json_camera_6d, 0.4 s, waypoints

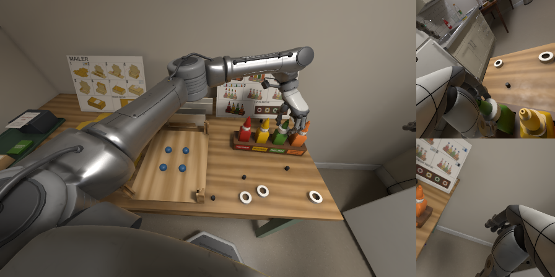R 572 10 363, 0 66 75, 33 -71 63, 104, tips 9 -10 133, 25 112 135, 6 113 135, -11 113 131. L 314 -47 572, 0 66 75, -57 -61 54, 38, tips 14 -24 134, 25 -79 136, 5 -76 135, -11 -46 60. Base. Camera 528, 0 -66 -75
{"right": {"position": [0.572, 0.010, 0.363], "rotation": [-0.944, -0.245, 0.221, 0.330, -0.707, 0.625], "gripper": 0.104, "thumb": [0.009, -0.010, 0.133], "index": [0.025, 0.112, 0.135], "middle": [0.006, 0.113, 0.135], "ring": [-0.011, 0.113, 0.131]}, "left": {"position": [0.314, -0.047, 0.572], "rotation": [-0.820, 0.429, -0.379, -0.572, -0.614, 0.544], "gripper": 0.038, "thumb": [0.014, -0.024, 0.134], "index": [0.025, -0.079, 0.136], "middle": [0.005, -0.076, 0.135], "ring": [-0.011, -0.046, 0.060]}, "base": [0.000, 0.000, 0.000]}

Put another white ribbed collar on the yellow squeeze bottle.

{"right": {"position": [0.572, 0.010, 0.363], "rotation": [-0.944, -0.246, 0.221, 0.330, -0.707, 0.625], "gripper": 0.104, "thumb": [0.009, -0.010, 0.133], "index": [0.025, 0.112, 0.135], "middle": [0.007, 0.113, 0.135], "ring": [-0.011, 0.113, 0.131]}, "left": {"position": [0.314, -0.049, 0.570], "rotation": [-0.821, 0.428, -0.378, -0.571, -0.614, 0.545], "gripper": 0.046, "thumb": [0.013, -0.020, 0.134], "index": [0.026, -0.082, 0.136], "middle": [0.006, -0.082, 0.135], "ring": [-0.011, -0.043, 0.069]}, "base": [0.000, 0.000, 0.000]}
